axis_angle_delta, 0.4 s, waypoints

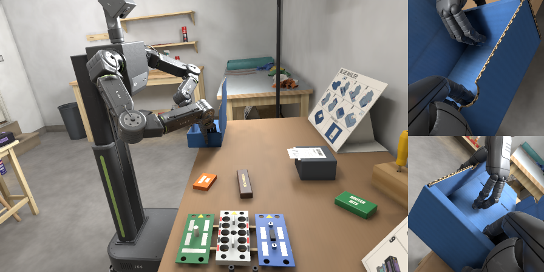R 436 -111 891, 0 -1 -100, -4 100 -1, 15, tips 13 29 103, 17 56 105, 4 56 105, -10 57 101, -23 53 92. L 363 28 878, -9 5 -99, -89 44 10, 74, tips 13 2 106, 18 -85 106, 3 -86 104, -10 -82 102, -23 -81 89. Base. Camera 619 -1187 1360, -16 91 -38, 99 14 -10

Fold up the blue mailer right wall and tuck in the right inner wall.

right position: 0.1 -0.2 0.1; rotation: 0.26 0.94 0.21 0.1; gripper: 0.0; thumb: 0.2 2.0 -0.8; index: 0.0 -1.7 -0.5; middle: 0.0 -1.0 -0.3; ring: 0.0 -0.1 0.0; little: -0.1 -0.2 0.0
left position: 0.3 -0.1 -0.9; rotation: 0.46 0.89 0.07 2.2; gripper: 6.9; thumb: 0.0 -0.4 0.1; index: 0.0 0.2 0.1; middle: 0.0 0.1 0.2; ring: 0.0 0.1 0.0; little: 0.0 0.0 0.0
base: 0.0 0.0 0.0
